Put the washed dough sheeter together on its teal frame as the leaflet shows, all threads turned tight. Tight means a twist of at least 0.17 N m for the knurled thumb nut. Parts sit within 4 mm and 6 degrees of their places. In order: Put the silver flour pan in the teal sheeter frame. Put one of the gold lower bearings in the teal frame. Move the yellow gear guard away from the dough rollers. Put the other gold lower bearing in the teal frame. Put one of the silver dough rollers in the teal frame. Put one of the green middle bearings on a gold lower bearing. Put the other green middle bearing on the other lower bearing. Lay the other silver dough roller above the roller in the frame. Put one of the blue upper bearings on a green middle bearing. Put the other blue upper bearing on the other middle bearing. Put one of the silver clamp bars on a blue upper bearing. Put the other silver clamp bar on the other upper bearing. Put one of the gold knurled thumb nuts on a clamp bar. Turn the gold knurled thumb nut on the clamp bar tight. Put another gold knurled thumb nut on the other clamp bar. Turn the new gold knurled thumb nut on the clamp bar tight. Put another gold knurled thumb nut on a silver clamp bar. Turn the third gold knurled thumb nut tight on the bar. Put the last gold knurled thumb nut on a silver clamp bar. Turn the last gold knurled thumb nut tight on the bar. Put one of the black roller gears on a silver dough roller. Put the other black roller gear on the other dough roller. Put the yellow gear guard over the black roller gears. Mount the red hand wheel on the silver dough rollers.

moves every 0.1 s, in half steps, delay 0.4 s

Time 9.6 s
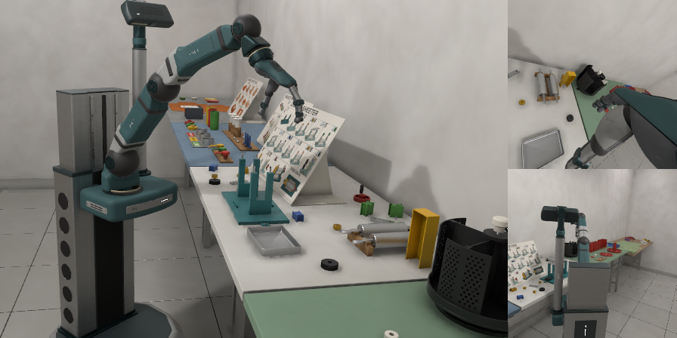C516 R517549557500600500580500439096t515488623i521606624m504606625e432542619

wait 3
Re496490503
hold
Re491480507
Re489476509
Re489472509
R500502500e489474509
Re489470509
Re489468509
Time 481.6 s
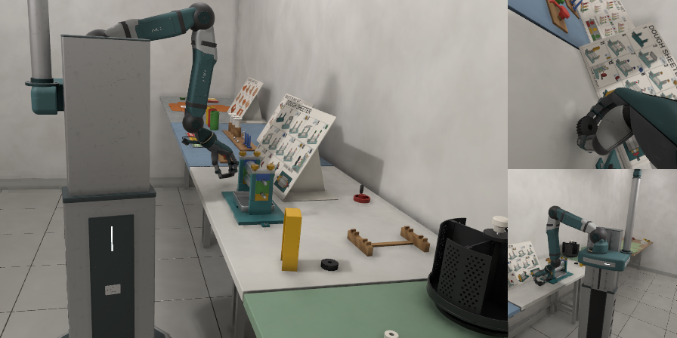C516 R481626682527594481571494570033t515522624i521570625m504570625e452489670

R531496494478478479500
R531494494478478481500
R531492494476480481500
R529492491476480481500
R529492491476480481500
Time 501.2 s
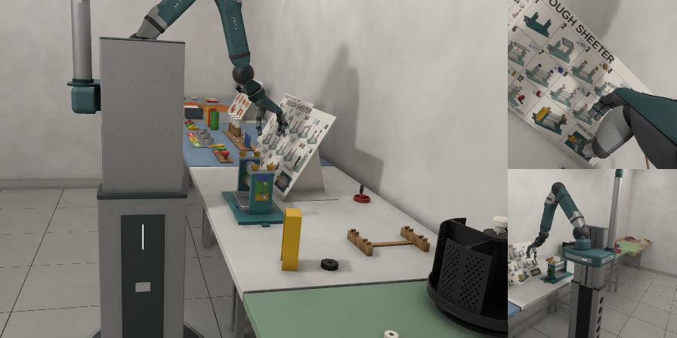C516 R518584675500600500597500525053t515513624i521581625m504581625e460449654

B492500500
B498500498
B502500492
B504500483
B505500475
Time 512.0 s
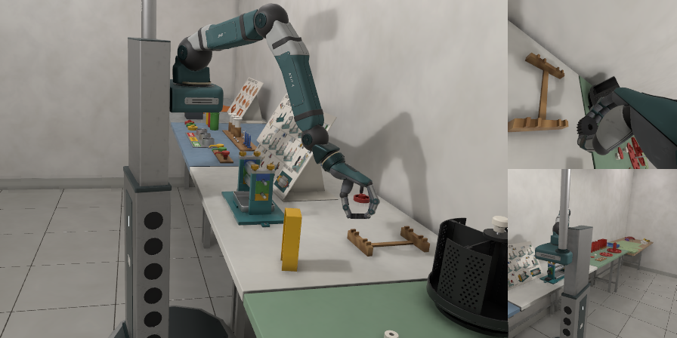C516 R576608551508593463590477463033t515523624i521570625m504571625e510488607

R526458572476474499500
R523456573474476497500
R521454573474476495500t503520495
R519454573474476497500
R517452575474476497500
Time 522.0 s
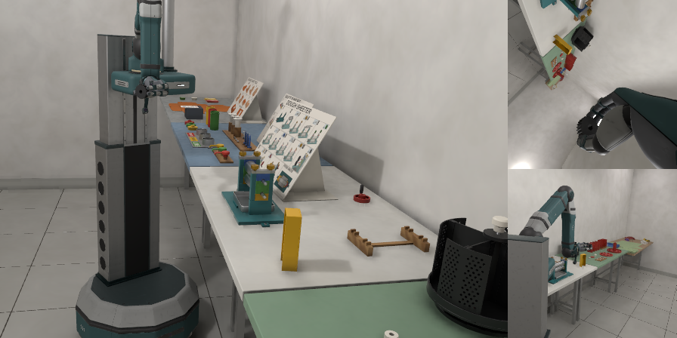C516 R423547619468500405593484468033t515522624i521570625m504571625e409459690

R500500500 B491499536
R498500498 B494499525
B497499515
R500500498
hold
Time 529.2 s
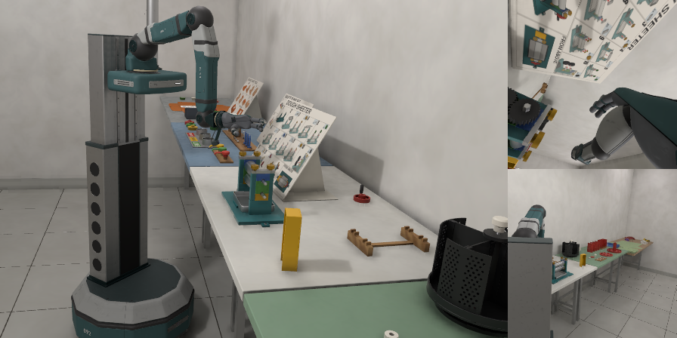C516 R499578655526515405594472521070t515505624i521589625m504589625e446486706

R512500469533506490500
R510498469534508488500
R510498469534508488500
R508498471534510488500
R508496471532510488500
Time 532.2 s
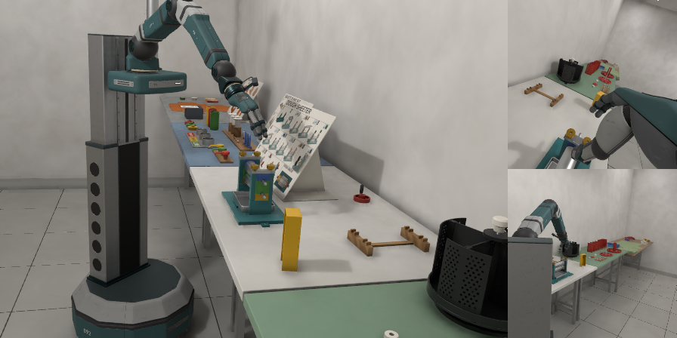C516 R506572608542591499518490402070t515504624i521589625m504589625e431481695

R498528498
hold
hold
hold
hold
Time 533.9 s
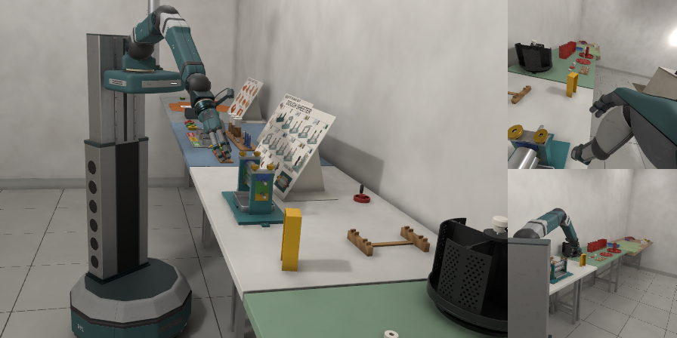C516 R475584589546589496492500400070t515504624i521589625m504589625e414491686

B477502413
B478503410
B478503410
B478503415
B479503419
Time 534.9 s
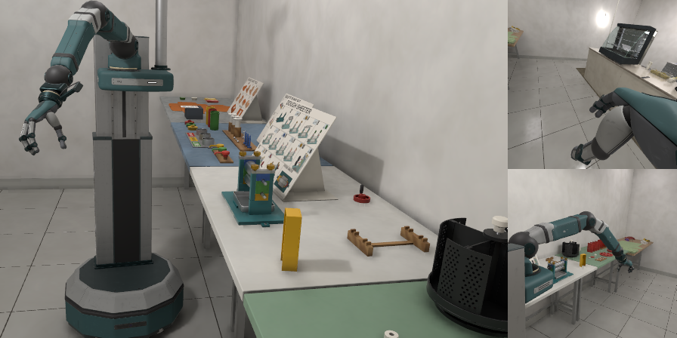C516 R347584579536589472438500421070t515504624i521589625m504589625e348491693

B490502463
R500500498 B493501473
R502500498 B495501483
R504500498
B503501502
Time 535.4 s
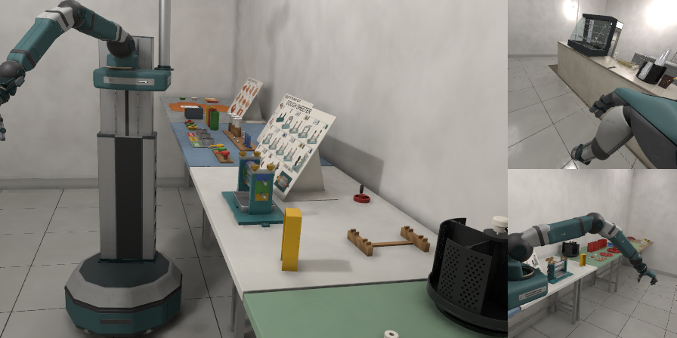C516 R302584594530589464423500436070t515504624i521589625m504589625e329491704

B510501512
B519502521
R502504496 B527502529
B535502534
B542503542
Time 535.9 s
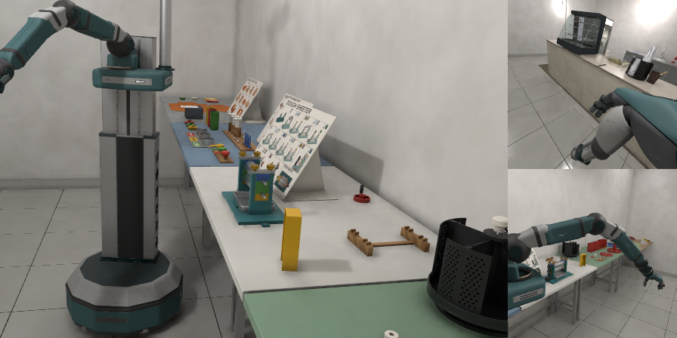C516 R295583597528589463421500439070t515504624i521589625m504589625e327491704

R500500498 B549503550
B554504555
R502500498 B559504562
B563505567
B566505569
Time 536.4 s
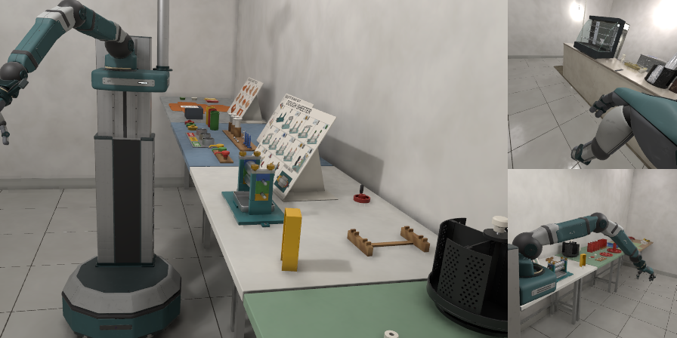C516 R326584571534588468431500428070t515504624i521589625m504589625e345491681

B568505571
R502500500 B570505572
B569505572
B568505571
B565505568
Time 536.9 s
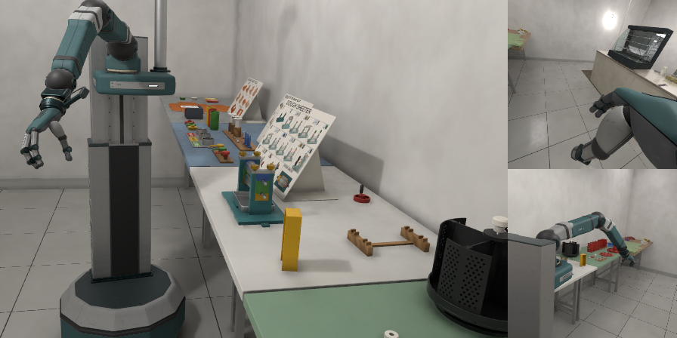C516 R390584538541589478451500413070t515504624i521589625m504589625e381491647

B562504565
B558504559
B553503554
B547502547
R498498502 B539502540
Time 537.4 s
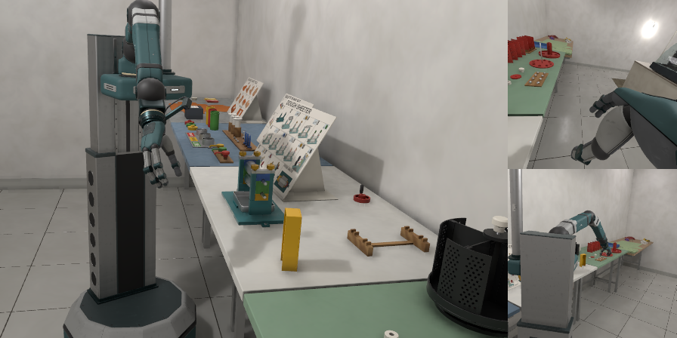C516 R468584521545589490478500402070t515504624i521589625m504589625e427491624

R496498502 B532501533
B525501523
B517501514
R496498500 B508500506
hold
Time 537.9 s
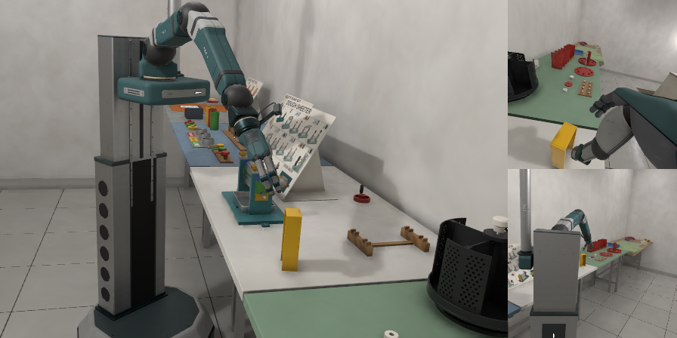C516 R524584523546589499498500400070t515504624i521589625m504589625e461491616

hold
hold
R504502500
hold
hold
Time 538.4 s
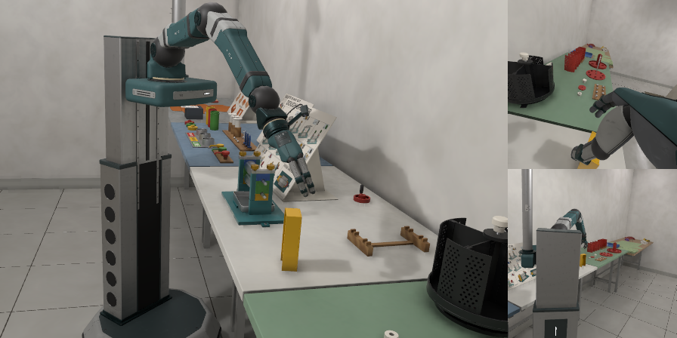C516 R533584523546589501501500400070t515504624i521589625m504589625e466491614

hold
hold
hold
R498502500
R485516494500502500500
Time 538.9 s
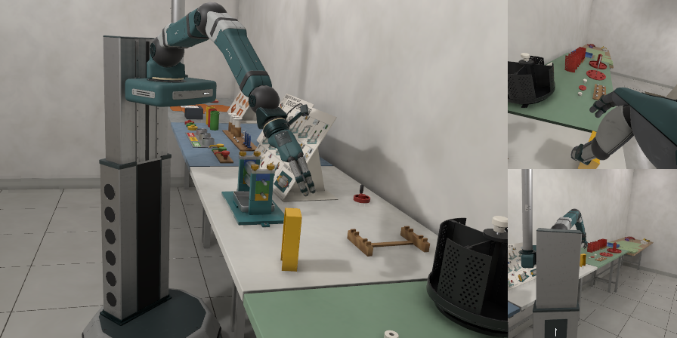C516 R534584524546589501502500400070t515504624i521589625m504589625e466491614

R471530486500504502500
R468534484
R469530486500502502500
R481518494
hold
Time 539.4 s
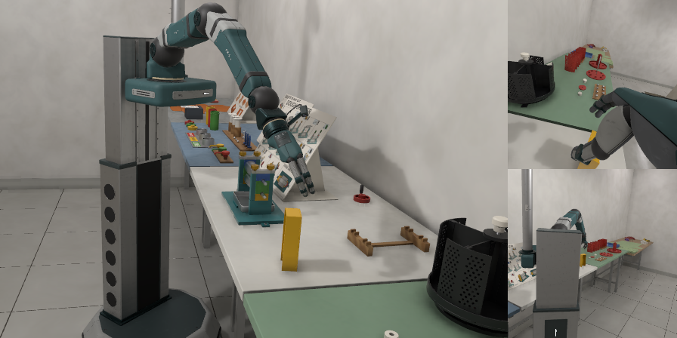C516 R532586523546589500501500400070t515504624i521589625m504589625e465493613

R498500500500500500500
hold
hold
hold
R500518500
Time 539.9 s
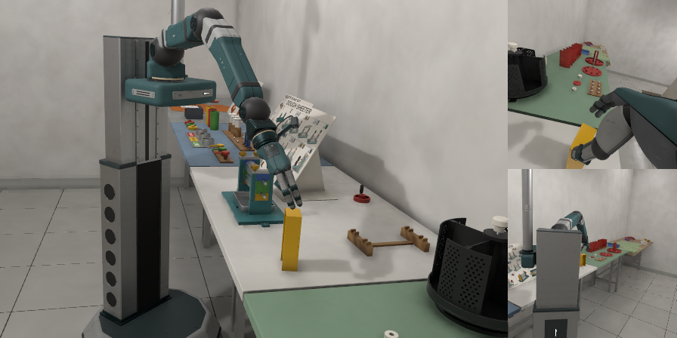C516 R527592521545589500499500400070t515504624i521589625m504589625e464495612

R498536502500498502500
R498542502
R498540500t500502500
R500534500t500506500i500497500m500498500
R500524500t500501500i499500500m500499500
R500516500t500506500i500496500m500497500
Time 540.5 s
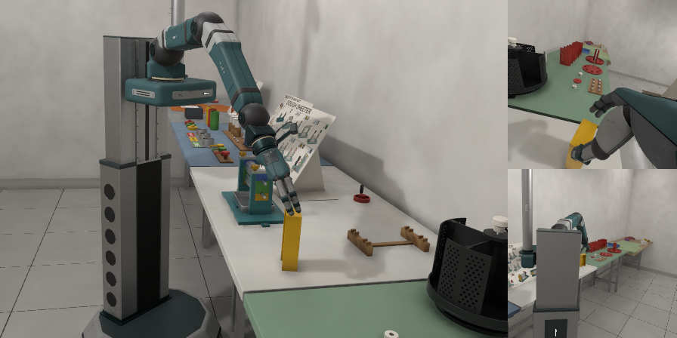C516 R527598521544590500500500400070t515504624i521589625m504589625e465499611

R498508500t500498500i500499500m500499500
R498504500
hold
R500500500t500499500
Rt500505500i500495500m500495500
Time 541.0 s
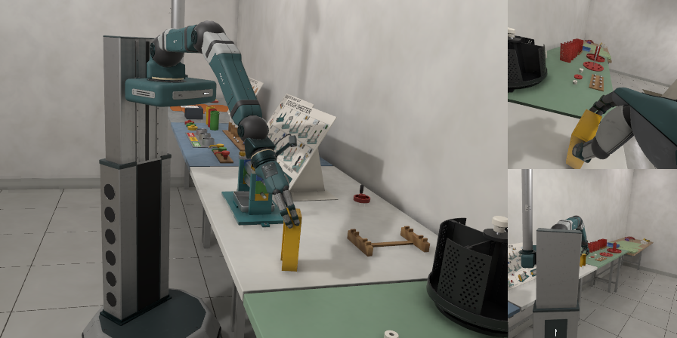C516 R527604521544590500500500400063t515509624i521586625m504587625e465504610

hold
Rt500505500i500495500m500495500
Rt500504500i500495500m500495500
Rt500499500i500495500m500495500
Rt500502500i500499500m500499500
Rt500510500i500496500m500499500
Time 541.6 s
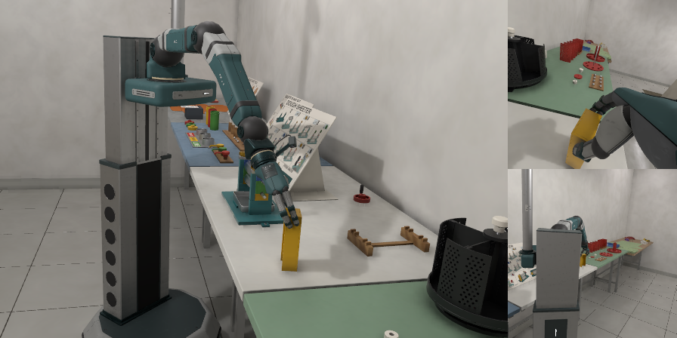C516 R527604521544590500500500400057t515510624i521583625m504583625e465505610

Rt501517498i500493499m500498499
Rt501517498i500491499m500496499
Rt501517498i500489499m500493499
hold
hold
R500476500
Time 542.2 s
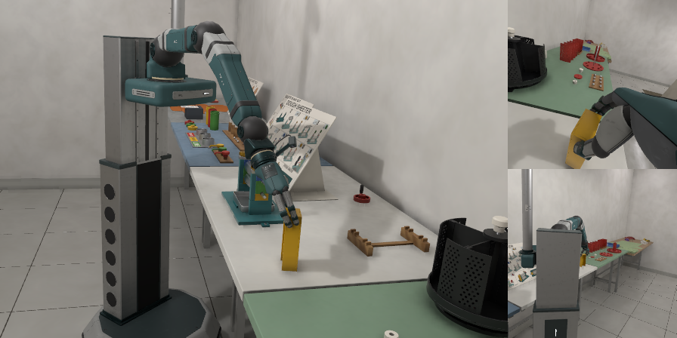C516 R527604521544590500500500400053t515513624i521581626m504581625e465505610

R494454501500502500500
R465450504500504500500
R433458504500508500500
R413462506502512500500
R404466511502514500500
R402468514500512500500
R403468518500512500500
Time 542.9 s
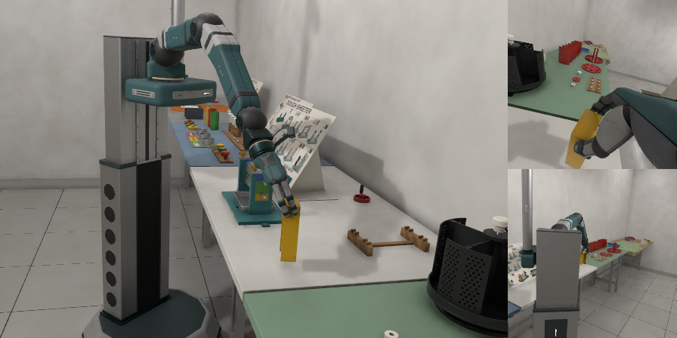C516 R521595521544590498498499400053t515513624i522580626m504581625e461493611

R403468520502514500500
R403466522502514500500
R404466527502514502500
R404466531502514502500
R405466533500514500500
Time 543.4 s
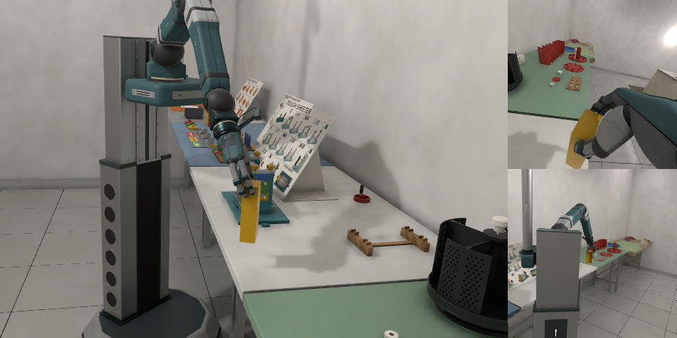C516 R496586525544589493485500401053t515513624i522580626m504581625e450475614

R407466535500514500500
R409466539502514502500
R410464543502514502500
R414464548502514500500
R415464550502516500500
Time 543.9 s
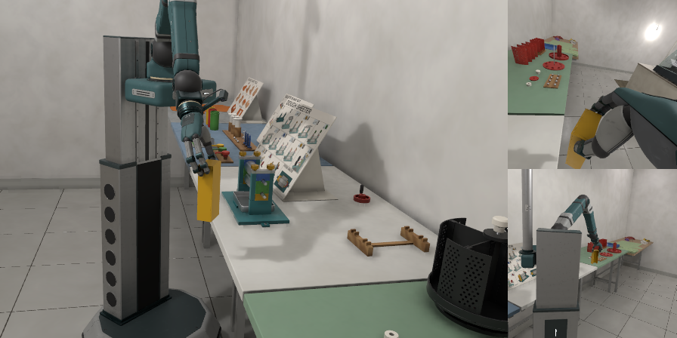C516 R470577533543589487472500404053t515513624i522580626m504581625e438460621

R417464552500516500500
R419462557500514502500
R422462561502514502500
R424462563502516500500
R428460566502516500500
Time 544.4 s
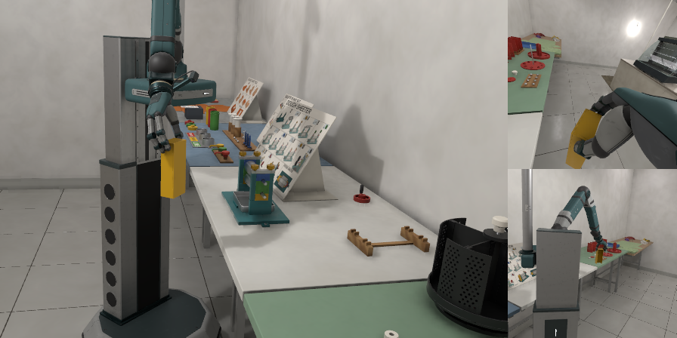C516 R446567545541589482458500409053t515513624i522580626m504581625e427448634

R431460568502516500500
R437462567502516500500
R444466564500514500500
R458472551500512500500
R469480537502508500500
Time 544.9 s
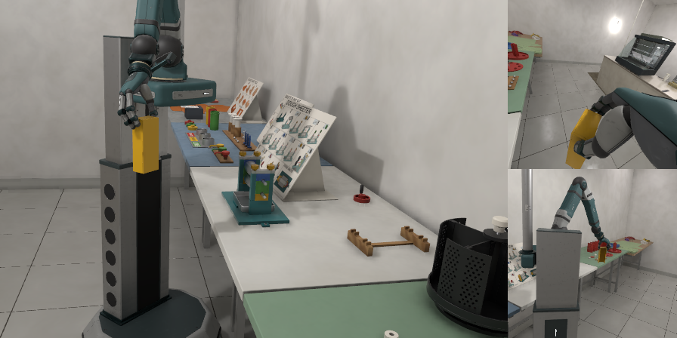C516 R426556562538589476446500416053t515513624i522580626m504581625e421437653

R484490518
R493498505
hold
R498500500500500500500
hold
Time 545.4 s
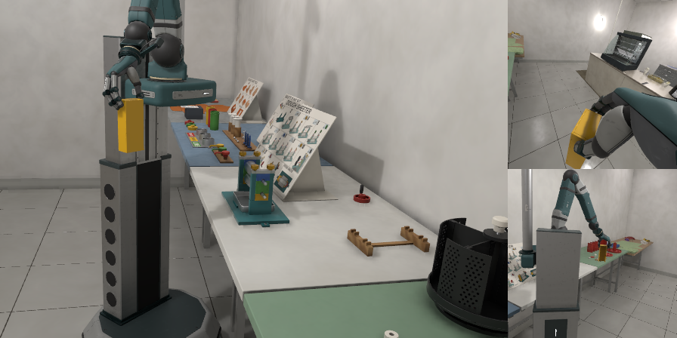C516 R415549576535589472437500423053t515513624i522580626m504581625e420433668

B500500503
B500500508
B500500515
B500500522
B500500528
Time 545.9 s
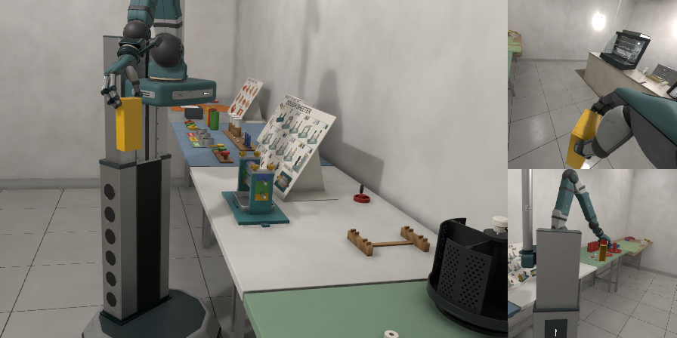C516 R415549576535590472436501423053t515513624i522580626m504581625e420433668

R502498500 B500500533
B500500538
B500500544
R500500500 B500500549
B500500554
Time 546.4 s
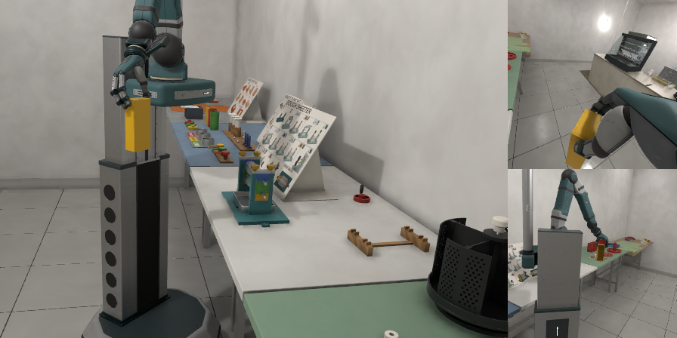C516 R423549577537590475443501418053t515513624i522580626m504581625e422433669

B500500559
B500500563
B500500567
B500500570
R502500500i499489499 B500500574
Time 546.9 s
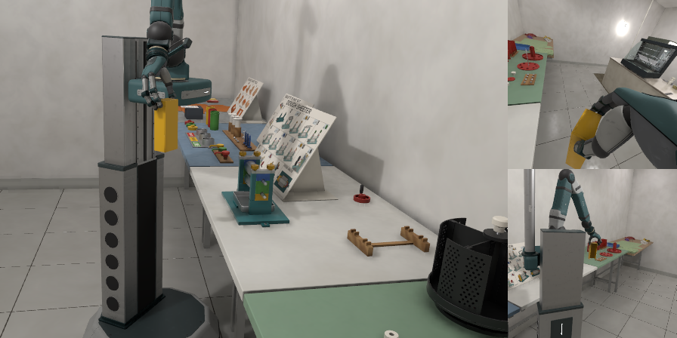C516 R444549581541590482459501409053t515513624i522580626m504581625e426433672

B500500576
B500500579
B500500581
B500500583
B500500583
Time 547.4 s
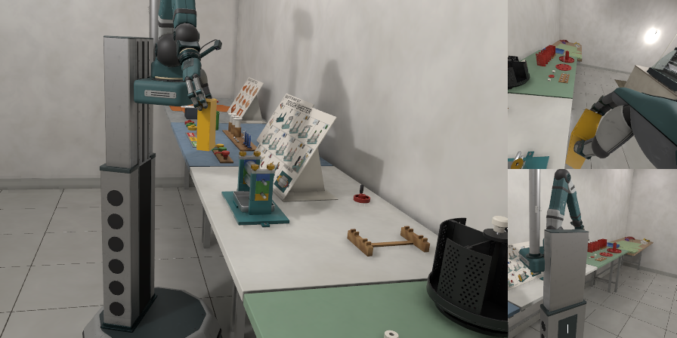C516 R473549594544590494484501401053t515513624i521580626m504581625e431433677

B500500584
B500500585
B500500585
B500500583
B500500582
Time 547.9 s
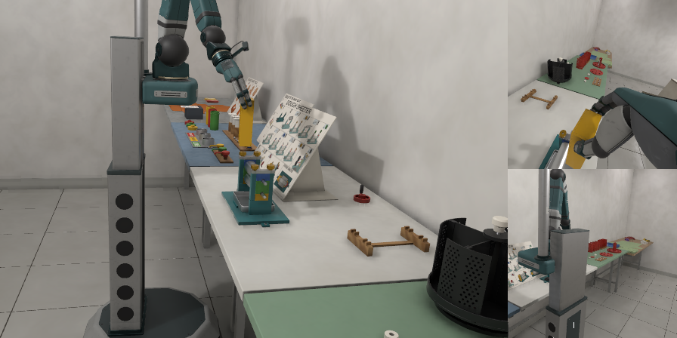C516 R500549618544590508516501401053t515513624i521580626m504581625e435433684

B500500581
B500500579
B500500577
B500500574
B500500570
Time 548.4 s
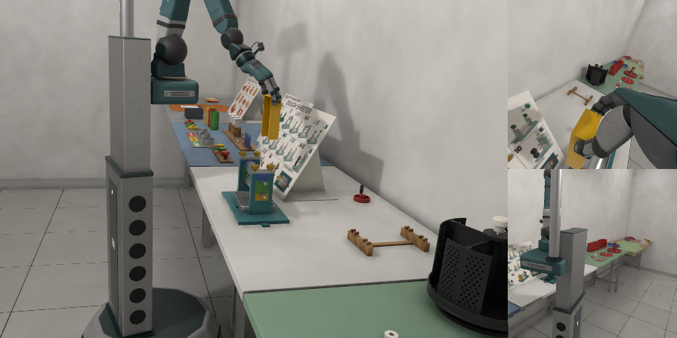C516 R518549650539590521546501411053t515513624i521580626m504581625e436433692

B500500566
B500500562
B500500558
B500500553
B500500548
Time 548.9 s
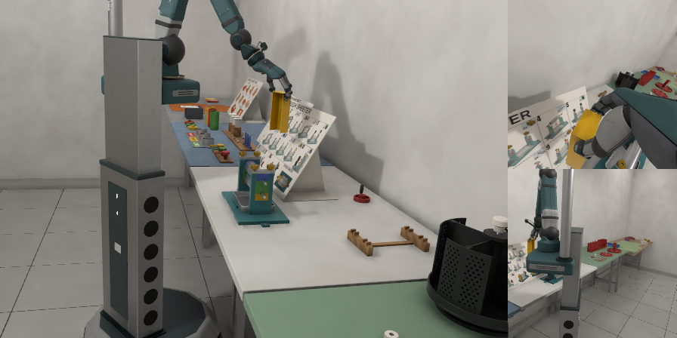C516 R526549682532590531569501428053t515513624i521580626m504581625e435433699

B500500543
B500500538
B500500532
R500500498 B500500526
B500500520
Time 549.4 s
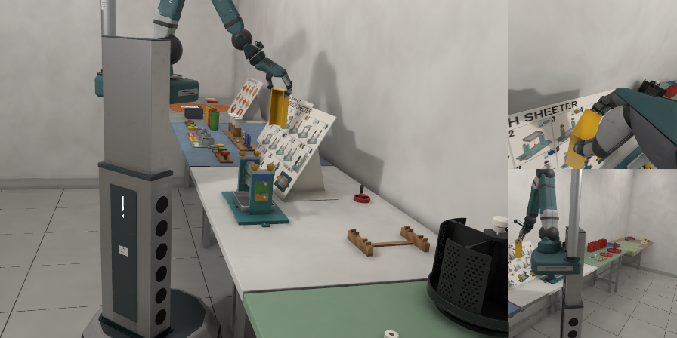C516 R525549706525590537582501443053t515513624i521580626m504581625e433433704

B500500514
B500500508
B499500504
B495500505
B488500509
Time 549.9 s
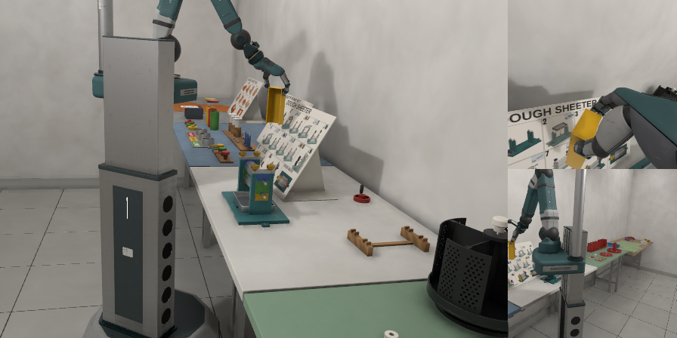C516 R523549718521590539588501452053t515513624i521580626m504581625e432433706

R498498496 B481500516
B474500522
R498498500 B467500528
B461499534
B456499540
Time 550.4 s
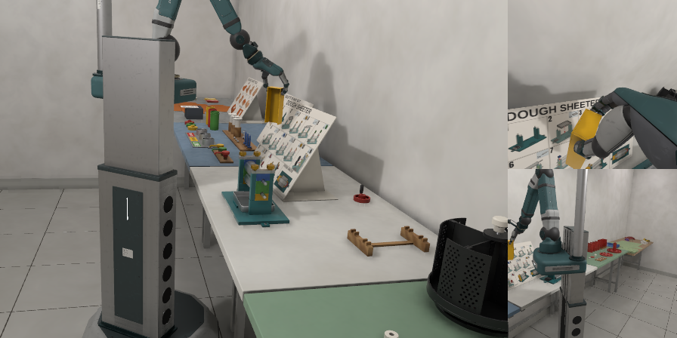C516 R521549718520590540589501455053t515513624i521580626m504581625e429433702

B450498543
B445498548
B441497551
B438497554
B434497556
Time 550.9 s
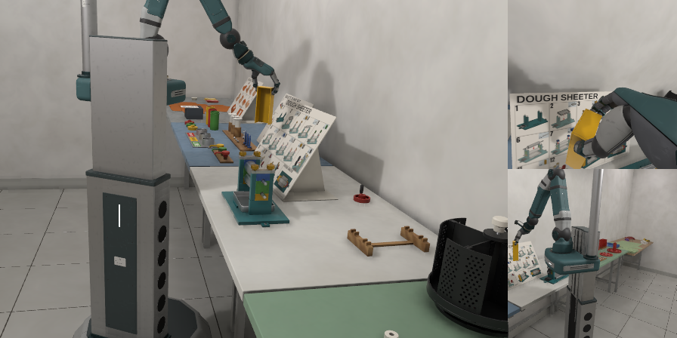C516 R509549712515590542594501466053t515513624i521580626m504581625e420433684

R500500500 B431496558
B430496560
B429496560
B428496561
B428496561
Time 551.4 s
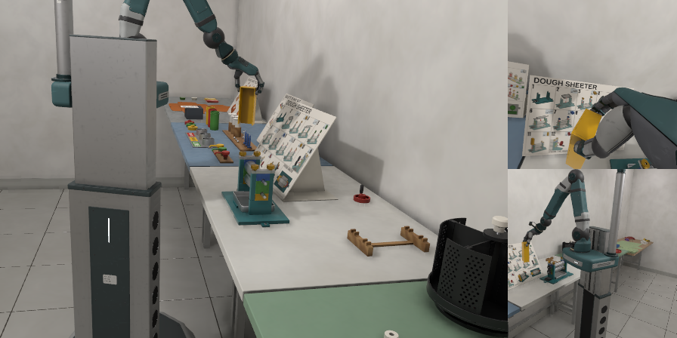C516 R492549700506590544599501486053t515513624i521580626m504581625e410433653

B429496560
B431496558
B434496556
B437496553
B440497550
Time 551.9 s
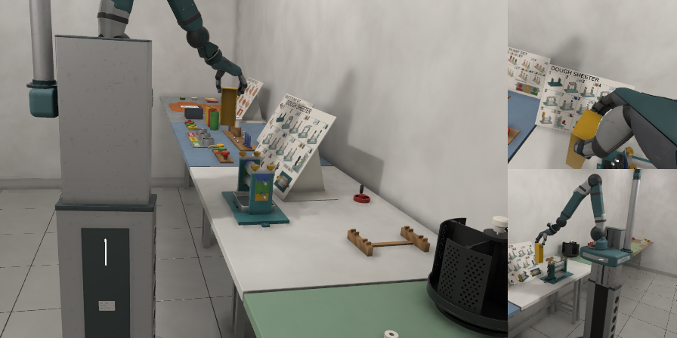C516 R476549681495590544600501509053t515513624i521580626m504581625e407433616

B444497546
Rt500516498m501493498 B450497543
B455498537
B460498531
B467499528
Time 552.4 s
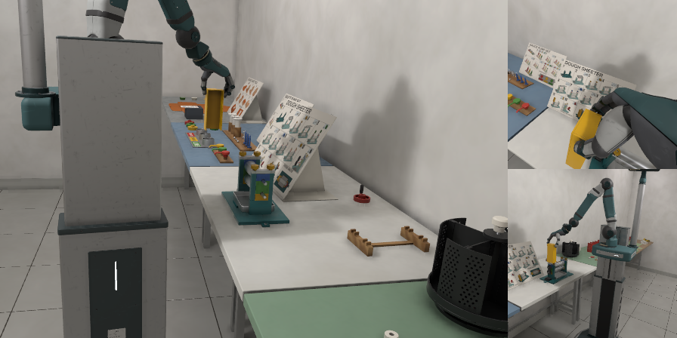C516 R466549661486590542595501530053t515513624i521580626m504581625e412433585

B473499522
R500500504 B480499517
R502500502 B487499511
B494499505
hold
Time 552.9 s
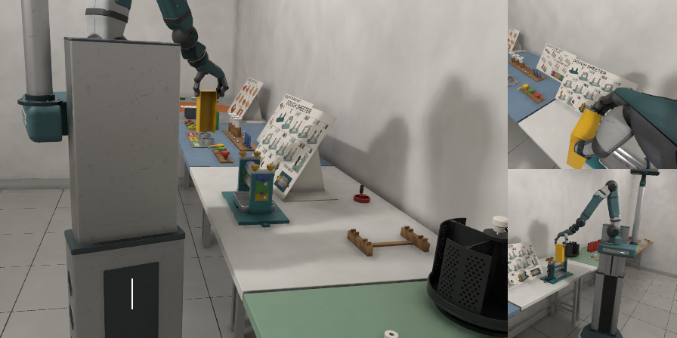C516 R462549648481589540591501542053t515512624i521580626m504580625e417433567

hold
hold
hold
R523504507500504500500 B500500500
R546510516500508500500
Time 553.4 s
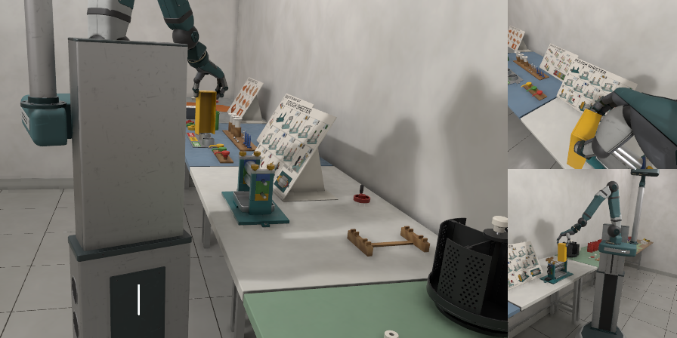C516 R462549645480590540590501544053t515512624i521580626m504580625e419433564

R570518519500512500500
R588520519500514500500
R599522516500516498500
R601526510502516498500
R592538505500516498500
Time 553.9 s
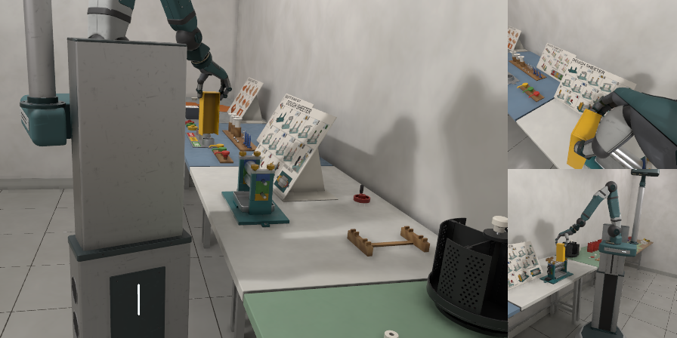C516 R468550648481590540591501541053t515512624i521580626m504580625e424435569

R578548501500512498500
R551550498500508498500
R523544497
R506524497
R502508496
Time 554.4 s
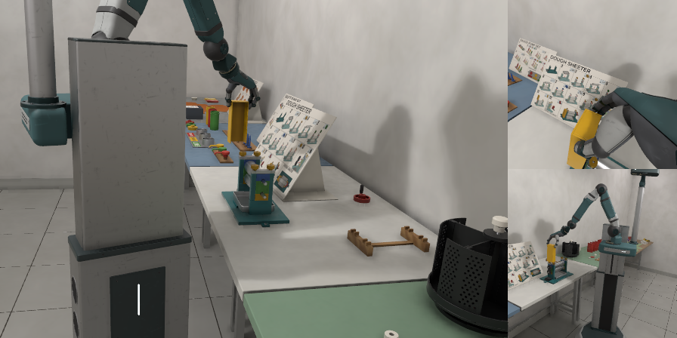C516 R493559652487590543596501528053t515512624i521580626m504580625e439443581

hold
hold
hold
hold
R500510496502504500500t502517498i500489498m500494499
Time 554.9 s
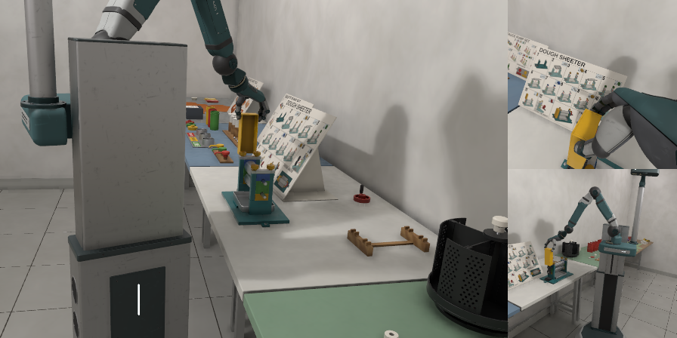C516 R498566652489590543597500526053t515512624i521580626m504580625e444446585

R503526494504506502500
R502542496
R502554500502502500500
R500572500
R500582500
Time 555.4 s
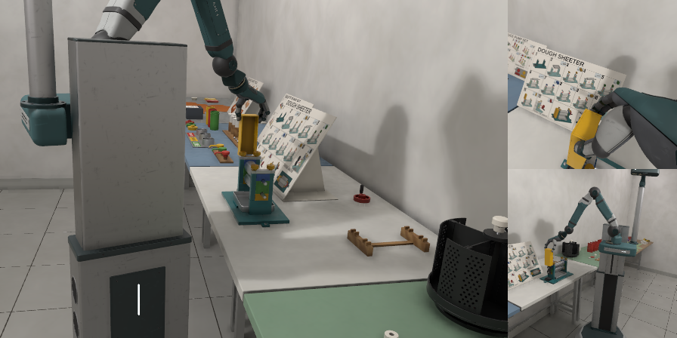C516 R498569651489589545597500524053t515512624i521580625m504580625e446448586

R500572500
R500554500
R498536498
R500522498
R500514498
